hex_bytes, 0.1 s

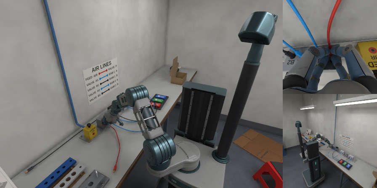R -264 758 951, -43 84 33, -90 -38 -19, 10, tips 0 -11 160, 16 0 159, 0 18 158, -18 0 158. Base. Camera 822, 0 47 88, 100 1 0

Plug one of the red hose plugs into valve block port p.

801803807800800800FFF800800800800800800800800800800800800800800800
